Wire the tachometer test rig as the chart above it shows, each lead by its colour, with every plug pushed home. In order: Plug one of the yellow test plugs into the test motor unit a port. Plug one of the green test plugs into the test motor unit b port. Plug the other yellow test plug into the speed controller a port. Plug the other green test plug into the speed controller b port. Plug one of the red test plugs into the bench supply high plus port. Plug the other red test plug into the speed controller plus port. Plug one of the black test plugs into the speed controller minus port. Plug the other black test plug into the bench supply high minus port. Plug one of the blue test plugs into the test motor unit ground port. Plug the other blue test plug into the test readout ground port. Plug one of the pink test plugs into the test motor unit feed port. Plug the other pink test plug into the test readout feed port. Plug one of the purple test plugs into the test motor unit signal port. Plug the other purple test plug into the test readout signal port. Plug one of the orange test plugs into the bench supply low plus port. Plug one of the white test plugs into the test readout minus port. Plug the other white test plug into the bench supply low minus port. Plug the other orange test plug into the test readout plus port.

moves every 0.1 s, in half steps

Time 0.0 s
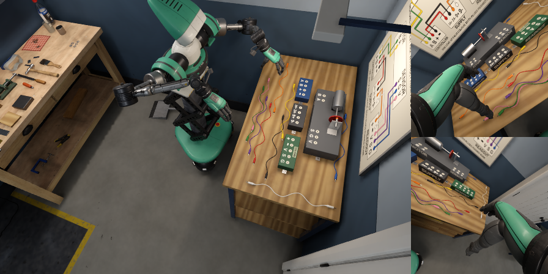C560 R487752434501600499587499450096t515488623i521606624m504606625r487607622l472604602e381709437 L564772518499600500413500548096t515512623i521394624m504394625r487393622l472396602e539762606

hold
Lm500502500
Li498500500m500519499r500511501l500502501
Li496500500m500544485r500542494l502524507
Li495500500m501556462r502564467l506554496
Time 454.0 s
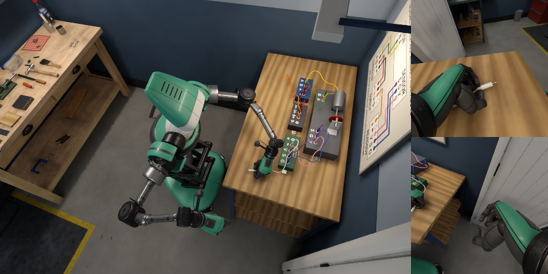C560 R482777310513594532590502457009t518530606i518564608m506544574r490540566l479539559e381775316 L530835386453588507510497599009t518470607i518437607m506456575r490460566l479461559e525789483

Li499499501
Li499498501
Lt499500499
hold
Lt499500500i498498502
L502506501
L502508501t500500501
L502510501i499497502
hold
Li498497502
hold
Li498496503
hold
Lt500497500i499500502
Lt500495500i500504501
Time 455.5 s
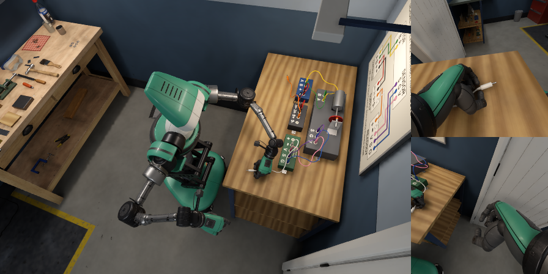C560 R482777310513594532590502457009t518530606i518564608m506544574r490540566l479539559e381775316 L530835386454588507510498599007t517469607i518437607m506456574r490460566l479461559e525789483

hold
Li500504501
Lt500498500i500504501
Li501504501
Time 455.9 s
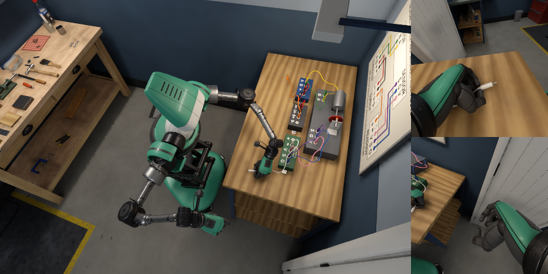C560 R482778310513594532590502457009t518530606i518564608m506544574r490540566l479539559e381775316 L530835385454588507510498599001t518465606i518441607m506456574r490460566l479461559e525789482

Lt500498500i501504501
Li500504501
Lt499502500i499500501
Lt500499499i500502499m500500499
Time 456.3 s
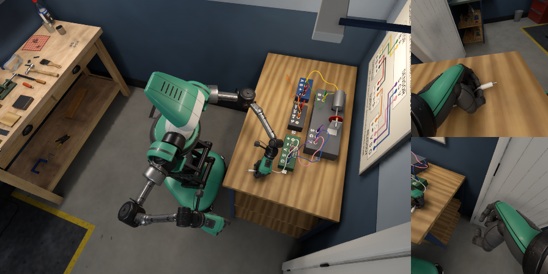C560 R482778310513594532590502457009t518530606i518564608m506544574r490540566l479539559e381775316 L530836385453588507510498599000t518465606i519444607m506456574r490460566l479461559e525789482

Lt500496497i500504497m501500497r500500497l500500498
Lt500493497i501507497l501500497
Lm500500497r500500497
L502502504m500500497r500500497l501499497
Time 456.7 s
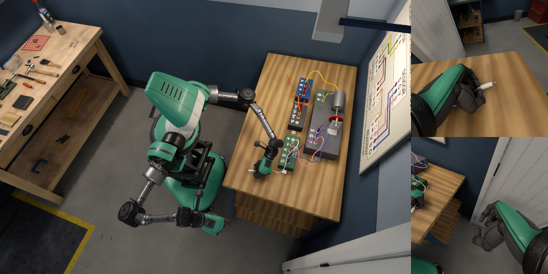C560 R482778310513594532590502457009t518530606i518564608m506544574r490540566l479539559e381775316 L530836385454588507510498599000t518464606i519444607m506456571r490460563l479461557e525789482

L502496504m500500497r500500497e500490503
L500486503m500500497r500500497l500500498e502486504
L499472502i501506497m500500497r500500497l500500498e503484502
L499458502t501496498i501504498m500500497l500500498e503482502
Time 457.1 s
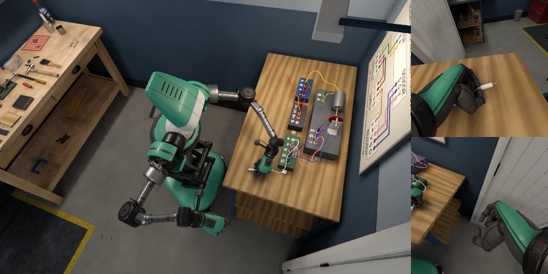C560 R482778310513594532590502457009t518530606i518564608m506544574r490540566l479539559e381775316 L530832386453588508510497599000t517464606i519444608m507456567r491460559l479460554e526787483

L500446500t501497498i501503498m500500497r500499498l500499498e503476502
L500448500m500499498
L500458500r499498500l500499499
L500474500r499498500l500499500
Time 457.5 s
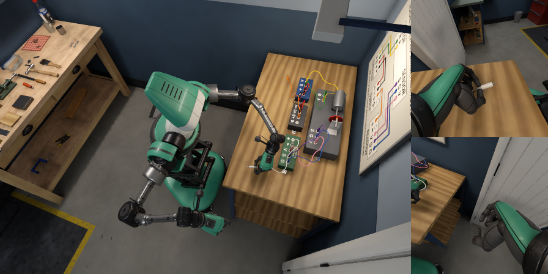C560 R482778310513594532590502457009t518530606i518564608m506544574r490540566l479539559e381775316 L530822386454588507510497599000t518465606i519444607m507455565r490459558l479459552e526783483

hold
hold
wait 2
L511496513499498492500t500496498i500504498
L520494527497498483500t500495498m500500499r500499499l500500499
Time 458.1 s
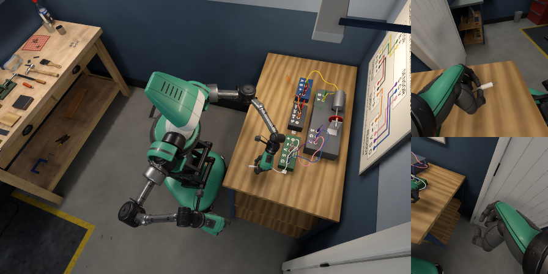C560 R482778310513594532590502457009t518530606i518564608m506544574r490540566l479539559e381775316 L531822387455589507510497599000t518465606i519444607m507455565r490458558l478459552e527782484

L531488542497496473500i501505498r500499498
L539486551496496468500
L543486556494494464500m500500499e494472565
L545486557495494462500t501494498i501506497
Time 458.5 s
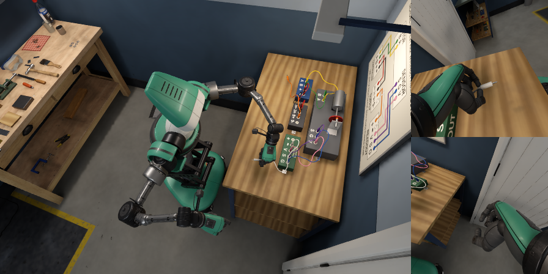C560 R482778310513594532590502457009t518530606i518564608m506544574r490540566l479539559e381775316 L540819397476597503506498600000t518464606i519444608m507455564r490457556l478459551e526778497

L545484557498494462500t500495498i500505497l500499499
L545486557498494462500
L543486556498494462500t500494497i501506496
L543486556500494463500t501493496i501507496
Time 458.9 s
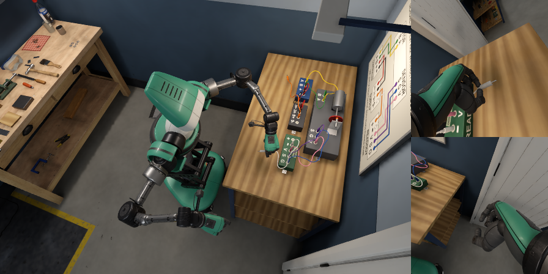C560 R482778310513594532590502457009t518530606i518564608m506544574r490540566l479539559e381775316 L550817409504600502500498600000t517463606i519446607m507455563r490457556l478458551e522774510

L545484557500496463500t501492495i501507496e477486555
L545484557500496463500t501491495i501508496e474486556
L543486556500494463500t501492496i501507497
L544486555501494461500t501494497i501506497
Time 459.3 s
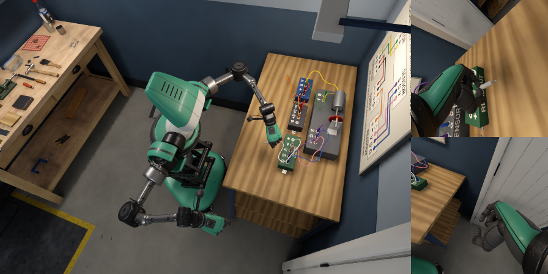C560 R482778310513594532590502457009t518530606i518564608m506544574r490540566l479539559e381775316 L560813421531595502496499600000t517462605i519447607m507455563r490457556l478458551e517772522

L545486557501494461500t501496499i501504499m500500499
L545486557501494461500
L543488556503494462500
L543488556503492462500t501495498
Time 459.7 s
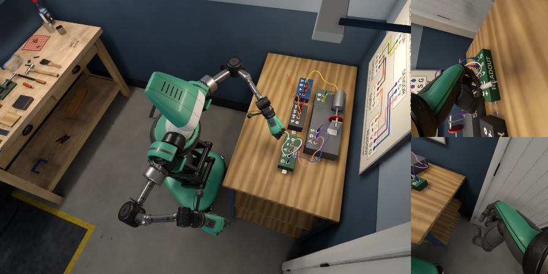C560 R482778310513594532590502457009t518530606i518564608m506544574r490540566l479539559e381775316 L571810433556583505491499600000t517463606i519447608m507455562r490457556l478458551e511773531

L545488557503492462500
L546486556503494462500
L544486555504494464500
L544486555505494462500
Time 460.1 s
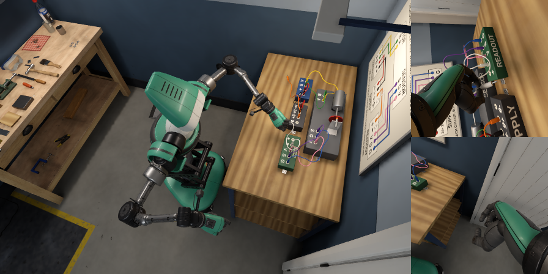C560 R482778310513594532590502457009t518530606i518564608m506544574r490540566l479539559e381775316 L581807445576565511486500599000t517463606i519446608m507455562r490457556l478458551e504775538

L544486555505494462500
L546488553504494464500
L547492544504494468500
L548498530503494475500e499500502
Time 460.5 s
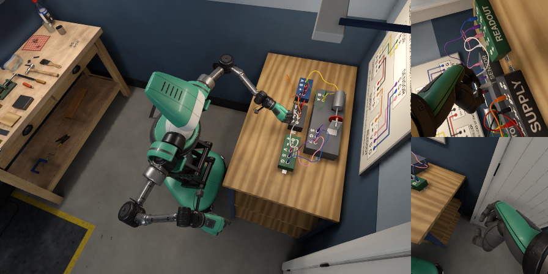C560 R482778310513594532590502457009t518530606i518564608m506544574r490540566l479539559e381775316 L591804457589543517481501598000t517463606i519446608m507455562r490457556l478458551e499777543

L550506509502496484500
L549508494501498491500
L541512488
L531508488i500505497
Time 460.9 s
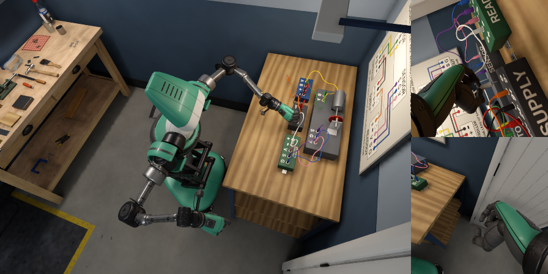C560 R482778310513594532590502457009t518530606i518564608m506544574r490540566l479539559e381775316 L601805457591536519479501598000t517462606i519446608m507455562r490457556l478458551e503777539

L518504493
hold
hold
hold
hold
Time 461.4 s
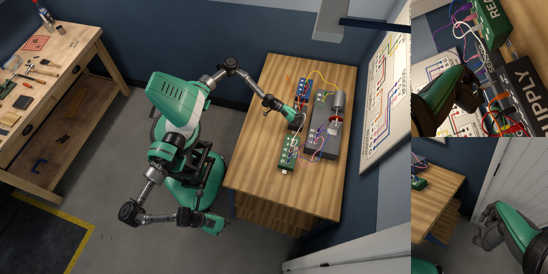C560 R482778310513594532590502457009t518530606i518564608m506544574r490540566l479539559e381775316 L604806456592536519480501598000t517463606i519447608m507455562r490457556l478458551e505777537

hold
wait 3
L503502500498500496500
L503504500497500490500
L504504498497500488500
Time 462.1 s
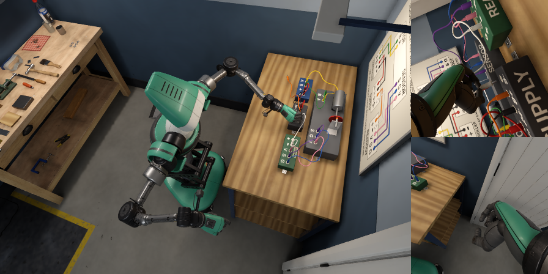C560 R482778310513594532590502457009t518530606i518564608m506544574r490540566l479539559e381775316 L604806456593533519479502598000t517463606i519447608m507455562r490457556l478458551e505778537

L504502498496500485500
L506502499496502485500
L504502498497502488500
hold
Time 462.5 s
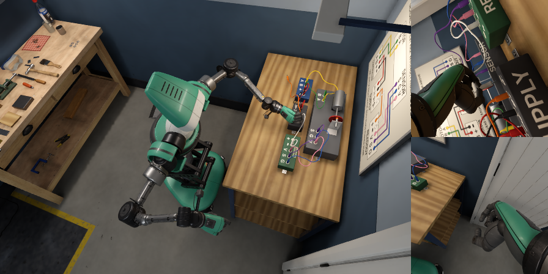C560 R482778310513594532590502457009t518530606i518564608m506544574r490540566l479539559e381775316 L605806456595524517481507598000t517463606i519447608m507455562r490457556l478458551e505781537

hold
hold
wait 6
L500502500
L499506502
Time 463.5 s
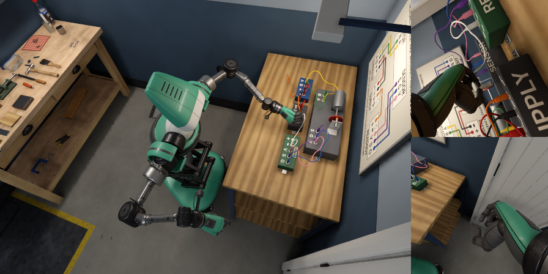C560 R482778310513594532590502457009t518530606i518564608m506544574r490540566l479539559e381775316 L605807456596524517481507598000t517463606i519447608m507455562r490457556l478458551e505782537

L499506502
L499504502
L498504499
L498506499
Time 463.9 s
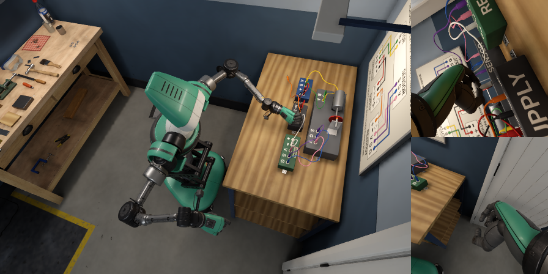C560 R482778310513594532590502457009t518530606i518564608m506544574r490540566l479539559e381775316 L605808456596524517481507598000t517463606i519447608m507455562r490457556l478458551e505782537

L497510500
L497510500
L497506500
hold
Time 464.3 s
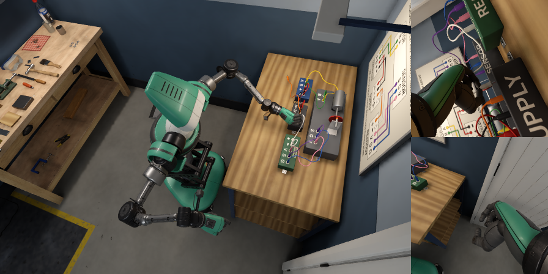C560 R482778310513594532590502457009t518530606i518564608m506544574r490540566l479539559e381775316 L605809456596523517481507598000t517462606i519447608m507455562r490457556l478458551e505783537

L500502500t501494497i501505497m500500501
Lt501493497i501506497
Lt502492496i502507496
Lt502491495i502508495
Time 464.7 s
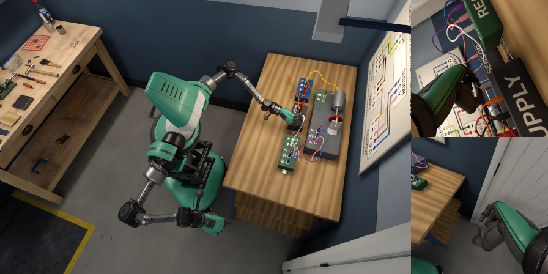C560 R482778310513594532590502457009t518530606i518564608m506544574r490540566l479539559e381775316 L605810456596524517481507598000t516462606i519446608m507455563r490457556l478458551e505783537

Lt503490494i502510494
Lt502489494i501511493
L499502502
L494500501
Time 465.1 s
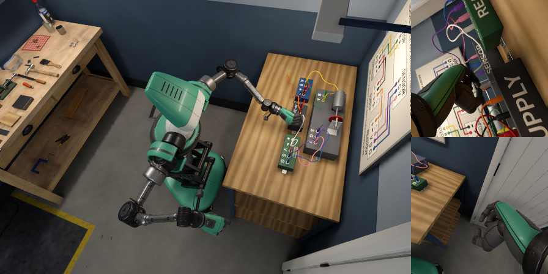C560 R482778310513594532590502457009t518530606i518564608m506544574r490540566l479539559e381775316 L605810456596524517481507598000t517462606i519447608m507455563r490457556l478458551e505783537

L489502502
L487504501
L487506501
L493512500499500504500
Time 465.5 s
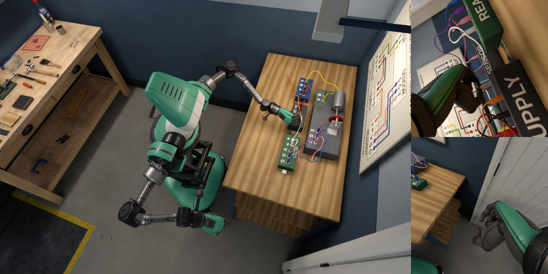C560 R482778310513594532590502457009t518530606i518564608m506544574r490540566l479539559e381775316 L603809456596523517481507598000t517462606i519447608m507455563r490457556l478458551e504783538

L496516499499500509500
L498518499500500510500
L498524499501502513500
L498530499502502514500
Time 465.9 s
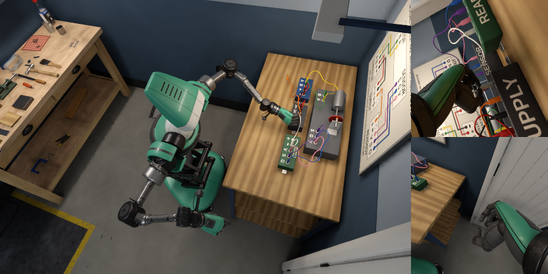C560 R482777310513594532590502457009t518530606i518564608m506544574r490540566l479539559e381775316 L602811456594528517480507598000t517462607i519447608m507455563r490457556l478458551e504782538

L499536502501500516500
L500536500501500516500
L500544500501500516500
hold
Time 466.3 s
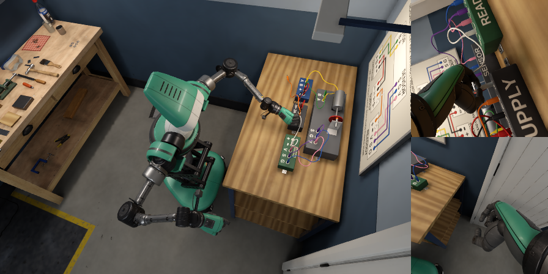C560 R481777310513594532590502457009t518530606i518564608m506544574r490540566l479539559e381775316 L602812456592534517480505598000t517462607i519446608m507455563r490457556l478458551e505781537

L497542500
L497528500
L497512500
L498508499
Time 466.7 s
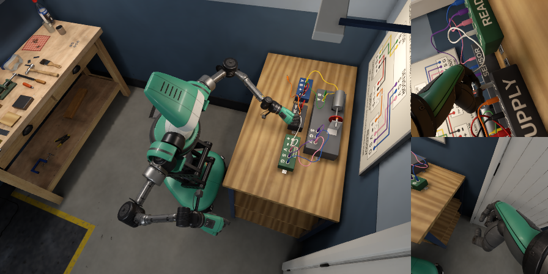C560 R482778310513594532590502457009t518530606i518564608m506544574r490540566l479539559e381775316 L602812456591537517480505598000t517462607i519446608m507455563r490457556l478458551e504780538

L498508499502502504500
hold
hold
hold
L497510500
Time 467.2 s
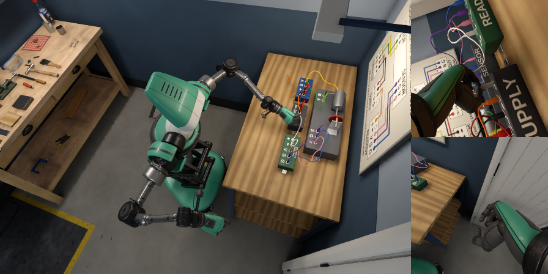C560 R482777310513594532590502457009t518530606i518564608m506544574r490540566l479539559e381775316 L602812456591538517481504598000t517462607i519446608m507455563r490457556l478458551e504780538

L497512500
L497516500
L497520500
L498526499
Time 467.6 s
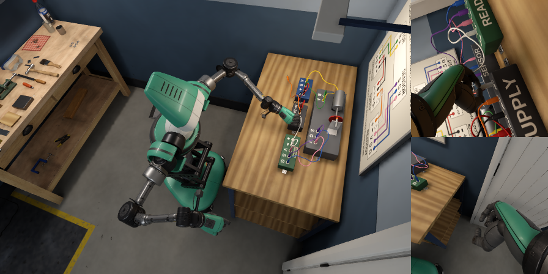C560 R482777310513594532590502457009t518530606i518564608m506544574r490540566l479539559e381775316 L602812456591537516481504598000t517462607i519446608m507455563r490457556l478458551e504780538

L498530499
L497536500
L497542500
L497546500
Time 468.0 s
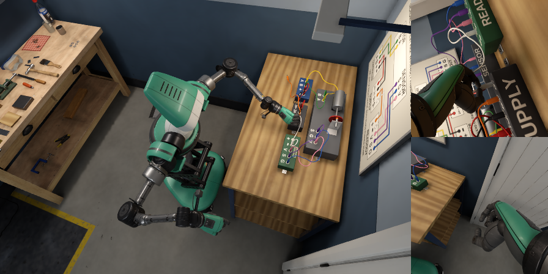C560 R481777310513594532590502457009t518530606i518564608m506544574r490540566l479539559e381775316 L602812456592536516481505598000t517462607i519446608m507455563r490457556l478458551e504781538

L498550499
L501552498
L504552498
L503552502
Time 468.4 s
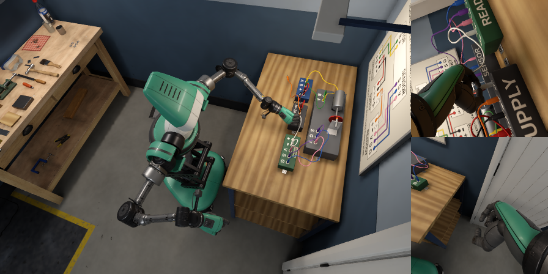C560 R481777310513594532590502457009t518530606i518564608m506544574r490540566l479539559e381775316 L602812456592536516481505598000t517462606i519446608m507455563r490457556l478458551e505781537

L501552506
L496552505
L493552502
L492552497
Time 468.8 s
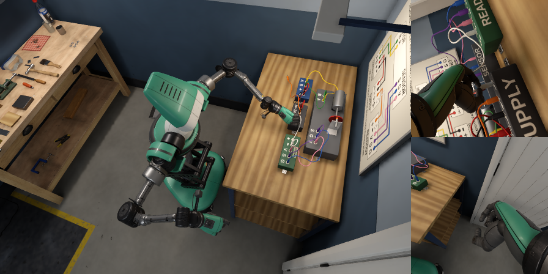C560 R481778310513594532590502457009t518530606i518564608m506544574r490540566l479539559e381775316 L602812456592536516481505598000t517461606i519445608m507455563r490457556l478458551e504781538

L496552492
L499552494502500507500
L498548499
L500530500
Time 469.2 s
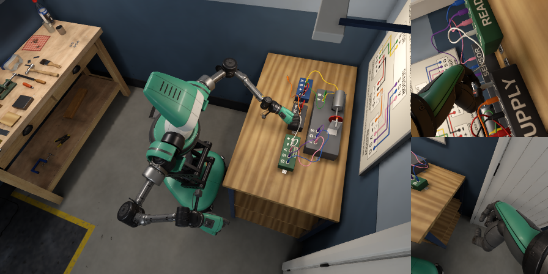C560 R481777310513594532590502457009t518530606i518564608m506544574r490540566l479539559e381775316 L602812456592536517480505598000t517461606i519445608m507455563r490457556l478458551e504781538

L498512499
L498510499
L498508499
hold
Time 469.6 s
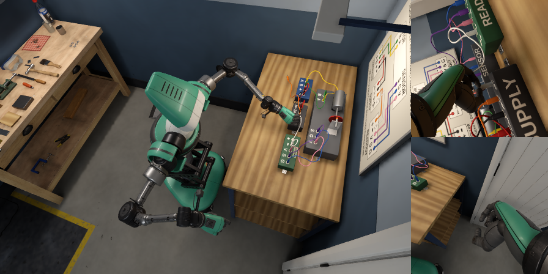C560 R482777310513594532590502457009t518530606i518564608m506544574r490540566l479539559e381775316 L602812456591538517480504598000t517461607i519446608m507455563r490457556l478458551e504780538

hold
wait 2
Lt502493495i502508495m500500502r500501502l501501502
Lt501500498i500500498m500500504r500504504l501503504
Lt500505500i499494499m500503509r500502508l501502505
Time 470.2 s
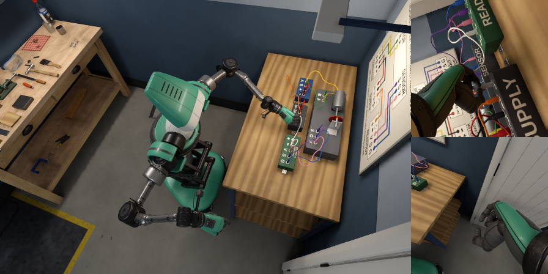C560 R482777310513594532590502457009t518530606i518564608m506544574r490540566l479539559e381775316 L602812456591538517480504598000t517462606i519445608m507455566r490459559l478460553e504780538

L498510499t500506501i499493500m500502508r500501507l501502507
Lt501506501i499493500m500500506r500500505
Lt502505501i500497500m499499503
Lt501501500r500500502
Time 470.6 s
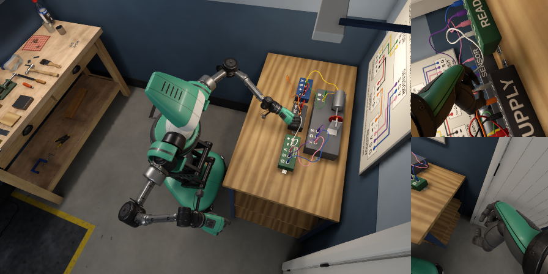C560 R482777310513594532590502457009t518530606i518564608m506544574r490540566l479539559e381775316 L602813456591539517480504598006t518468606i518438607m506457573r490460565l479461559e504780538

L497498500t500499500i500501500m500500501r500500501
L487494498e498488503
L474488496e492488507
L459476492
